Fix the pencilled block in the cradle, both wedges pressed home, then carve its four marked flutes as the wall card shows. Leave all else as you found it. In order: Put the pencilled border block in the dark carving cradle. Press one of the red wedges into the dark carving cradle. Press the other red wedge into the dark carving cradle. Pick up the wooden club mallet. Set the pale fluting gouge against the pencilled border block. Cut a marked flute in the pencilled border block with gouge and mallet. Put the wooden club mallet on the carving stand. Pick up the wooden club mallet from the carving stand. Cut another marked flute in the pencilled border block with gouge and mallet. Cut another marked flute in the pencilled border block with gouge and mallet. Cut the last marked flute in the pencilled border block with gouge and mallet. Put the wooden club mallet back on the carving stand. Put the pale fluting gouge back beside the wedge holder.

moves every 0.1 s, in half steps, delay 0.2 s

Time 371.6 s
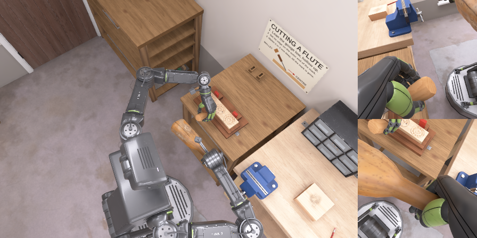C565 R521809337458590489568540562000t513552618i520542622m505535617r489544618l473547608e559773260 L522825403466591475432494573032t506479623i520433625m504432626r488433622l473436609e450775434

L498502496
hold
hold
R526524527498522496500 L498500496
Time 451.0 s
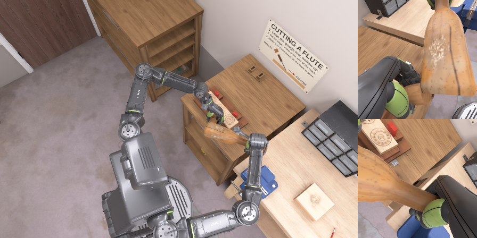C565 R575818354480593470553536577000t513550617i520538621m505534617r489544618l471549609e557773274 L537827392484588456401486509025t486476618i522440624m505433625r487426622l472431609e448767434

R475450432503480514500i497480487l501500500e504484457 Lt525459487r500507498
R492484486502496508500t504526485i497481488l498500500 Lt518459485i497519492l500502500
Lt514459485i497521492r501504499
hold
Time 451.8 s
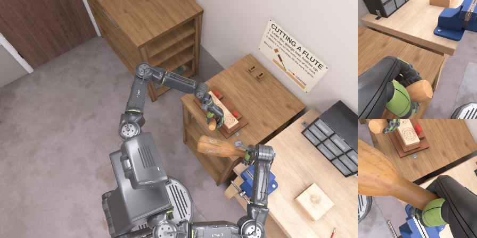C565 R568805335477591465531541586000t513552618i520540621m505535618r489544618l471548608e560769258 L537826390483588455401486510029t495477621i521435625m505431625r488428622l472435609e448767434

L497494499498504496500
L498492501494506494500t513461487i499518493l502503499
Rt504527484i497480487l503499500 L497490499492506493500
L496490497493508495500
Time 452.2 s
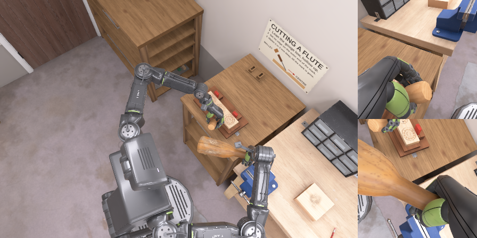C565 R568805335477591465531541586000t513552618i520540621m505535618r489544618l470548609e560769257 L537825390484588455401488512027t491476620i521436624m505431625r488427622l472432609e448767434

L498492496493508495500t515463488i499516494l501503499
Rt505526485i497481488l497500500 L498496496494506494500
L498500496498504496500
L498504496
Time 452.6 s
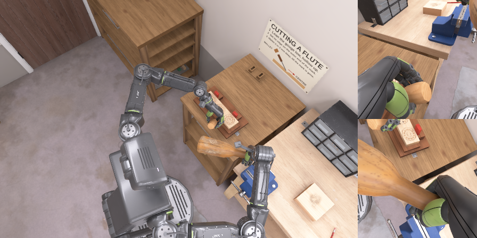C565 R568805335477591465531541586000t513552618i520540621m505535617r489544618l473547609e560769257 L537824390485586450402493518026t489476619i522437624m505431625r488426622l473432609e447769434

hold
Rt504527484i497480487l503498500 L498498496500500500500
hold
Rt505526485i497481488l499499500
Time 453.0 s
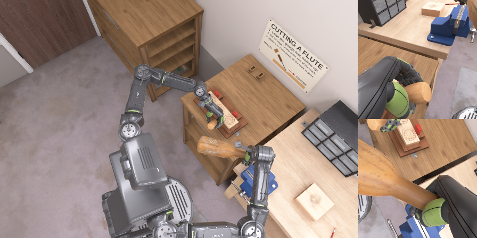C565 R568805335477591465531541586000t513552618i520540621m505535618r489544618l470549609e560769257 L536825390485586450402494519026t489476619i522437624m505431625r488426622l473432609e447770434

hold
hold
L498498501
L498500501
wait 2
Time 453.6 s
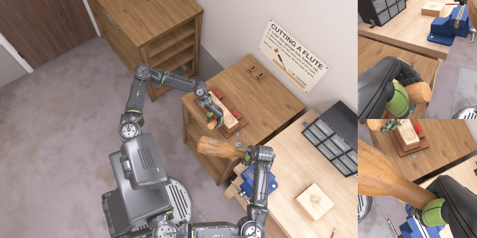C565 R568805335477591465531541586000t513552618i520540621m505535617r489544618l470548609e560769257 L536825390485585450402494519026t489476619i522438624m505431625r488426622l473432609e447770434

Lt515463488l502503500
L499492498500496504500
L501488497501490506500
L500488496502488508500l501502500
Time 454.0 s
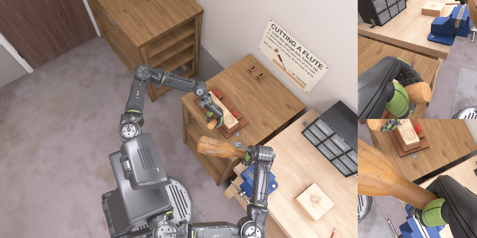C565 R568805335477591465531541586000t513552618i520540621m505535617r489544618l470548609e560769258 L536825390485585450402494519026t489476619i522438624m505431625r488426622l474431609e447770434

L499492494502488508500
L499496494502490508500
L500498496503490505500
L498500496502494504500
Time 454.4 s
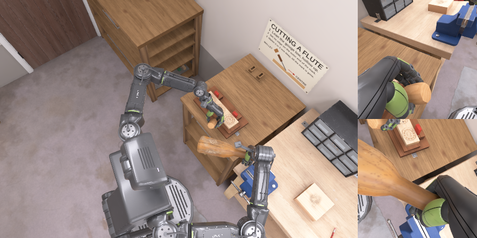C565 R568805335477591465531541586000t513552618i520540621m505535617r489544618l470548609e560769258 L537824390484585450401488510025t488475619i522438624m505432625r488426622l474430609e447768434

L498504496
hold
Lt516464489i499513495l499503500
hold
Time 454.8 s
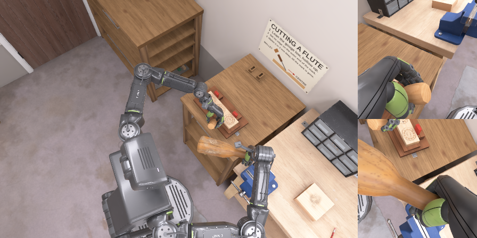C565 R568805335477591465531541586000t513552618i520540621m505535617r489544618l470548609e560769257 L537825390484585450401486507025t487475619i522439624m505432625r488426622l475430609e447768434

hold
L498494496501496502500
L498490496501492502500i498513495l499504500
Ri497482489l498498499 L500492496502492504500
L500496496500494504500
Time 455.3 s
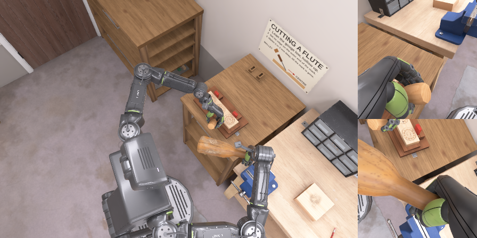C565 R568805335477591465531541586000t513552618i520540621m505535617r489544618l470548609e560769258 L537824390485586451401485505025t487475618i523439624m505432625r488426622l474430609e448768434

L500502496
Rt504527484i497480487l503499500 L498504496500498500500l500505499
L498504496
Rt505526485i497481488l498499500
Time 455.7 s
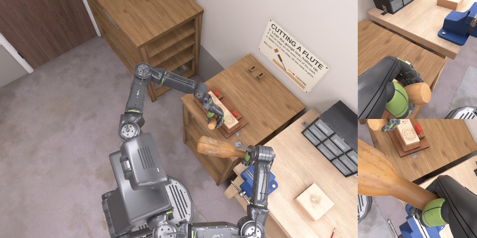C565 R568805335477591465531541586000t513552618i520540621m505535618r489544618l470548609e560769258 L537825389485585450401483501025t487475618i522438624m505432625r488426622l474430609e448767434

hold
hold
R513520545502520495500
R529548591501538486500 L498498496
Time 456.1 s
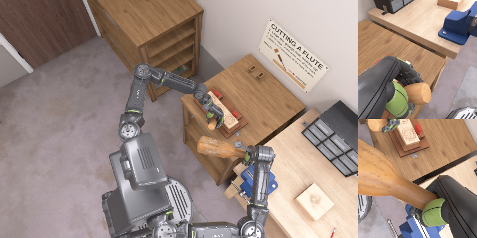C565 R568805335477591465531541586000t513552618i520540621m505535617r489544618l470549609e560769258 L537825389485586451401483501025t487475619i522438624m505432625r488426622l474430609e448767434

R537566612501546481500
R533554591502538483500 L497500499
R492484486503496505500
R451412379504460528500i498484489l500496499 Lt533461490r500508498l499503500
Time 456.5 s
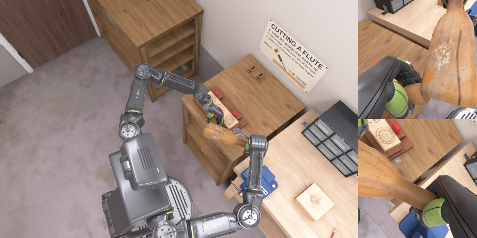C565 R574816353480593468555537575000t513551618i520539621m505535617r489544618l469550610e558771271 L537826390485586451401483500024t485475617i522440623m505432625r488426622l473429609e448767434

R453408371503460526500t504527484i497481487l504497499e518476402
R476450434505480513500t504527484i497480487 Lt528461488i498513494r500507498
R492484486502496508500t505526485i497481488l498499500 Lt520460486i498519492r500504499l500502500
Lt515459485l500502500
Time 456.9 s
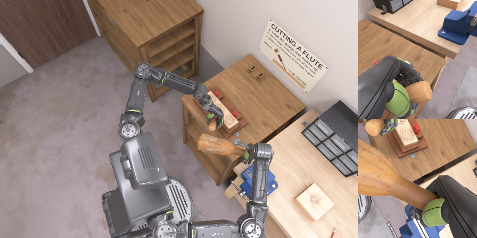C565 R568804335477591464532542585000t513552618i520540621m505535618r489544618l471548609e559769260 L537825388485586451401483501030t495477621i523434625m505431626r488428622l473431609e448767434

Lt513459485i498522492l500502500
R498494501502502504500 Lt513460485i498521492
hold
R498492492 Lt515462487r501505499l501502500
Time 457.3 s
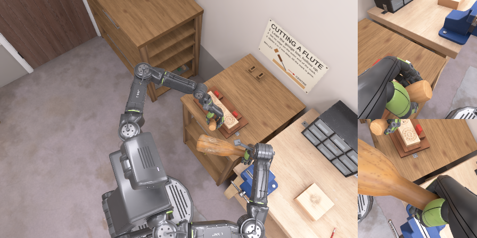C565 R567804336476590463531543585000t513552618i520540621m505535618r489544618l470549609e560768259 L537826390485585450401483501028t493476620i522435624m505431626r487427622l472433609e448767434

Ri497482488l500498499 Lt515462487i498518493r501505499
Lt514462488
R499494503
Rt504527484i497480487l503499500
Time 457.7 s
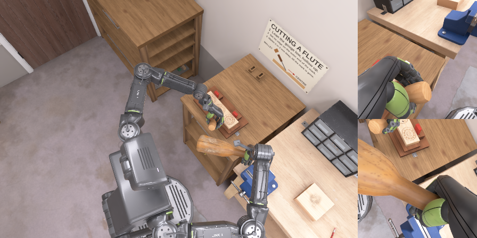C565 R567804335477590464532543585000t513552618i520540621m505535618r489544618l470548609e560768259 L537825389485585450401483501027t490475619i522437624m505431625r488426622l473431609e448767434

hold
Rt505526485i497482489l498500500
Lt515463488i498516494m500512496l502503500
L500494496
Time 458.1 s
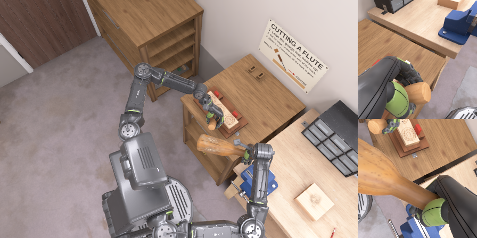C565 R567804336477590463532543585000t513552618i520540621m505535618r489544618l472547609e560768259 L537825389485585450401483500026t489475619i522437624m505431625r488426622l473431609e448767434

Rt504527484i497480487l503499500 L500490496498500496500
L498486496495498496500
Rt505526485i497481489l498499500 L498490496495498496500m499511496l502503499
L498494496496498497500
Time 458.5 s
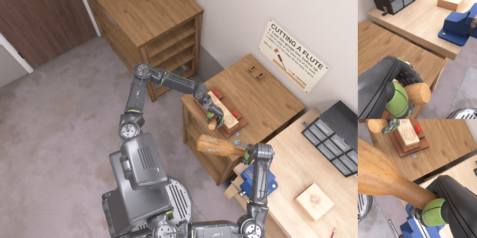C565 R568804336477590463532543585000t513552618i520540621m505535618r489544618l471548609e560768259 L537824389486585449401485500025t486475618i521439623m506432625r488425622l473429609e447767434

L499502498
Ri496478486 L499504498
Rt504526484i496477485l503498499 Li499514495l500503500
L498500496
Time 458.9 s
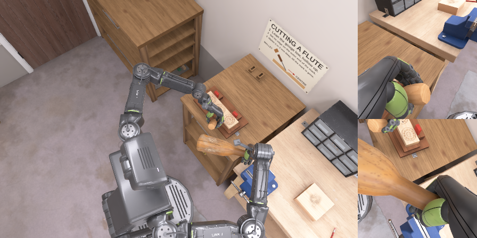C565 R567804336477590463532543585000t513552618i521543623m505535618r489544618l470549609e560768259 L537824389488584447401486500024t486474618i521439623m505432625r488425622l475429609e446768434

Rt505526485i497481488l498499500
hold
L496496497
L495492498
L493492499
Rt504526484i497479487l504498499 L495496498
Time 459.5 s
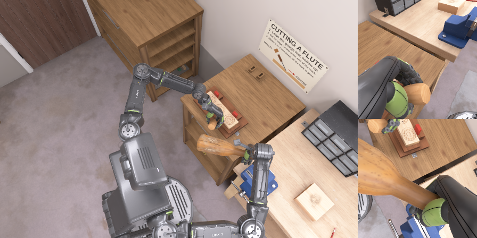C565 R568804336477590463532543585000t513552618i520540621m505535618r489544618l470549609e560768259 L537825389488584447401486500024t485474618i521439624m505432625r488425622l474429609e446768434

L496500497t518465490r501506499l499504500
Rt505526485i497480487l498499500
hold
hold
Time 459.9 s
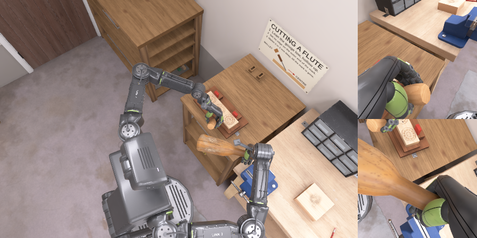C565 R567804336477590463532543585000t513552617i520541622m505535618r489544618l472547609e560768259 L536824389488584447401486500024t485474618i521439624m505432625r489425622l474429609e445768434

R506528540504522495500 L498500496
R514560581506544486500
R528576603503550480500
R530558586503540485500
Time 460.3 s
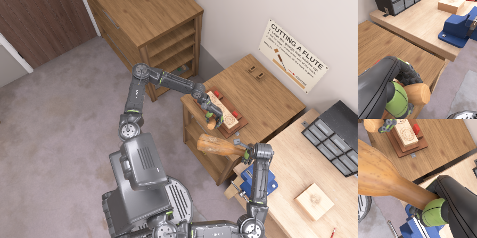C565 R568806339477591466538541583000t513552618i520540621m505535618r489544618l470549609e559769261 L536825389488584448401486499024t485474618i521439624m505432625r489425622l474429609e445768434

R491486487504496507500 L497490495
R450414382504460525500i498485490l500495498 L498480479t534462490i500510495r498507498l499503500
R449410371503462523500i497482489 L496482480t533462490
R469450430503480514500t504527484i497480487l503498499 L496490488t530462489i499513494m500512495
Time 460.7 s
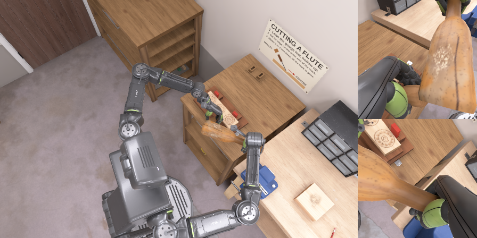C565 R571816352477593470553538576000t513551618i520539621m505535618r489544618l469551610e558772271 L536825391489584447401486500022t482474616i521441623m505433625r490425622l474427609e445768434

R491484487t505526485i497481488l498499500 L498502501t521461487i498519493r500504499l499502500
R498494508 L500512509t515460486i498522492
L500510504t513460486m499513495r501502500l500502500
Rt504527484i497479486l503498499
